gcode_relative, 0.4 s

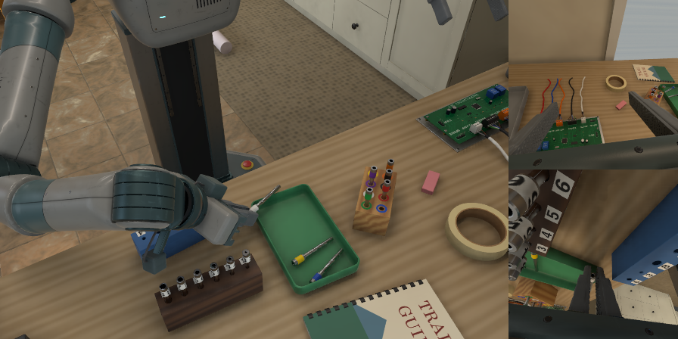R 581 -114 38, -22 60 -77, -94 -34 1, 10. L 525 392 234, 82 -18 -54, -9 -98 19, 128. Camera 1022 -307 650, -62 30 -72, 48 88 -4

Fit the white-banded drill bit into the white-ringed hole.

T1 G91 G1 X10.3 Y27.6 Z72.0 A1.0 B-18.4 C11.8 S0.0
